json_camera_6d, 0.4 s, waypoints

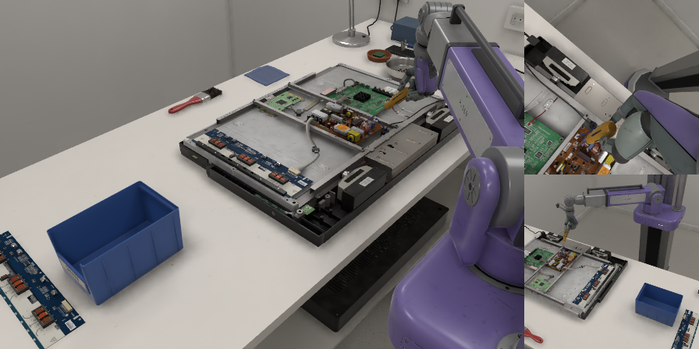R 389 -218 1282, -45 32 83, 54 84 -3, 3, tips 15 29 122, 16 61 122, 7 33 70, -8 29 64, -18 31 57. Camera 1596, -2 -80 -59
{"arm": {"position": [0.389, -0.218, 1.282], "rotation": [0.711, -0.439, 0.550, 0.543, 0.839, -0.033], "gripper": 0.003, "thumb": [0.015, 0.029, 0.122], "index": [0.016, 0.061, 0.122], "middle": [0.007, 0.033, 0.070], "ring": [-0.008, 0.029, 0.064], "little": [-0.018, 0.031, 0.057]}}

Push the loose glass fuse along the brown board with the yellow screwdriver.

{"arm": {"position": [0.390, -0.219, 1.277], "rotation": [0.711, -0.438, 0.550, 0.542, 0.840, -0.031], "gripper": 0.000, "thumb": [0.020, 0.061, 0.106], "index": [0.022, 0.029, 0.108], "middle": [0.007, 0.033, 0.071], "ring": [-0.008, 0.029, 0.064], "little": [-0.017, 0.031, 0.057]}}
